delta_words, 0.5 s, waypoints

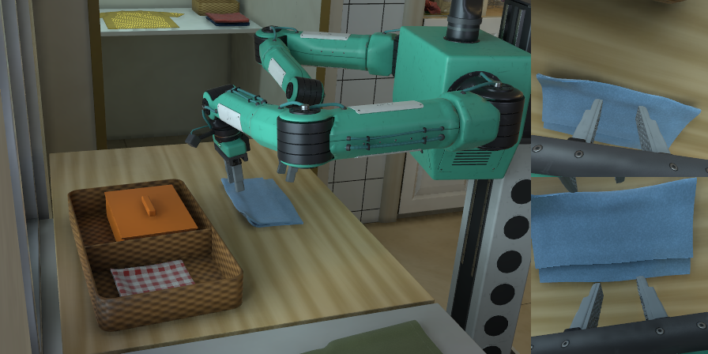R 79 658 1550, -17 98 -7, -37 0 93, 44. L -45 664 1496, 17 98 7, -37 0 93, 44. Base. Camera 1490, 2 40 92, 100 -4 0

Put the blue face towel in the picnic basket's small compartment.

R left 3 down 3 near 7 cw 5 L right 3 down 3 away 7 cw 5 B500500500
